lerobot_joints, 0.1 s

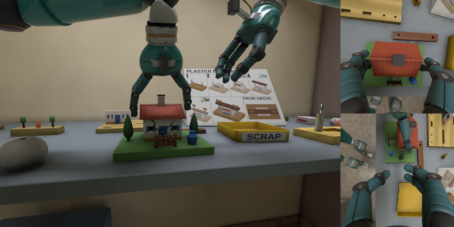R joints 104 48 -33 90 99 -102 42, 528 -42 175, -7 47 -88, 90 40 14, 30, tips 0 -24 146, 12 23 147, -12 23 147. L joints 121 60 -72 121 -106 98 20, 520 119 98, 45 14 -88, 39 -92 5, 121, tips 0 70 145, 12 -68 147, -12 -69 147. Torso joints 339. Base. Camera 179 20 122, 97 22 -11, 22 -98 0
{"right_j1.pos": 104.2, "right_j2.pos": 47.8, "right_j3.pos": -32.9, "right_j4.pos": 90.4, "right_j5.pos": 99.4, "right_j6.pos": -101.7, "right_j7.pos": 41.6, "right_grip.pos": 24, "right_thumb_x.pos": 0.0, "right_thumb_y.pos": -24.2, "right_thumb_z.pos": 145.6, "right_index_x.pos": 11.5, "right_index_y.pos": 22.6, "right_index_z.pos": 146.9, "right_middle_x.pos": -11.5, "right_middle_y.pos": 22.6, "right_middle_z.pos": 146.9, "left_j1.pos": 120.7, "left_j2.pos": 60.3, "left_j3.pos": -72.1, "left_j4.pos": 121.4, "left_j5.pos": -105.7, "left_j6.pos": 97.8, "left_j7.pos": 20.2, "left_grip.pos": 96, "left_thumb_x.pos": 0.0, "left_thumb_y.pos": 70.0, "left_thumb_z.pos": 145.4, "left_index_x.pos": 11.5, "left_index_y.pos": -68.4, "left_index_z.pos": 146.8, "left_middle_x.pos": -11.5, "left_middle_y.pos": -68.5, "left_middle_z.pos": 146.8, "t1.pos": 338.7, "forward.pos": 0.0, "left.pos": 0.0, "turn_left.pos": 0.0}

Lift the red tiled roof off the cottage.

{"right_j1.pos": 104.2, "right_j2.pos": 47.8, "right_j3.pos": -33.0, "right_j4.pos": 90.4, "right_j5.pos": 99.4, "right_j6.pos": -101.7, "right_j7.pos": 41.6, "right_grip.pos": 24, "right_thumb_x.pos": 0.0, "right_thumb_y.pos": -24.5, "right_thumb_z.pos": 145.7, "right_index_x.pos": 11.5, "right_index_y.pos": 22.6, "right_index_z.pos": 147.0, "right_middle_x.pos": -11.5, "right_middle_y.pos": 22.6, "right_middle_z.pos": 147.0, "left_j1.pos": 120.6, "left_j2.pos": 60.3, "left_j3.pos": -72.2, "left_j4.pos": 121.5, "left_j5.pos": -105.8, "left_j6.pos": 97.7, "left_j7.pos": 20.2, "left_grip.pos": 99, "left_thumb_x.pos": 0.0, "left_thumb_y.pos": 71.0, "left_thumb_z.pos": 144.9, "left_index_x.pos": 11.5, "left_index_y.pos": -69.6, "left_index_z.pos": 146.3, "left_middle_x.pos": -11.5, "left_middle_y.pos": -69.6, "left_middle_z.pos": 146.3, "t1.pos": 338.7, "forward.pos": 0.0, "left.pos": 0.0, "turn_left.pos": 0.0}
